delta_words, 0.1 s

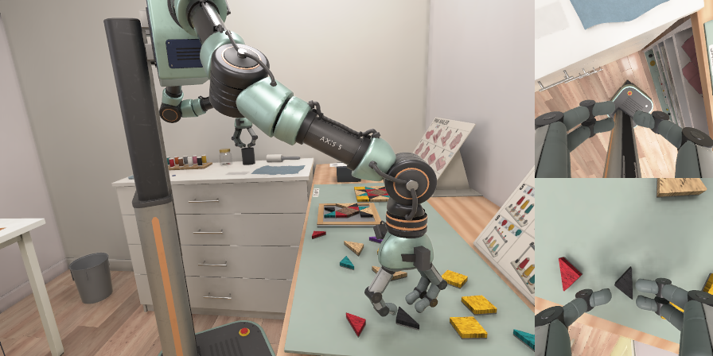R 202 360 448, 0 100 0, 97 0 25, 29, tips 0 -24 130, 12 22 131, -12 22 130. L -112 179 1360, 1 100 0, 81 -1 -58, 22, tips 0 20 130, 12 -19 131, -12 -19 130. Base. Camera 390, -2 24 97, 100 8 0

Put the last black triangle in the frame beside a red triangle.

R down 3 close 1t500501500i500500500m500500501 L right 0 open 1i500500500m500500500 B500500500
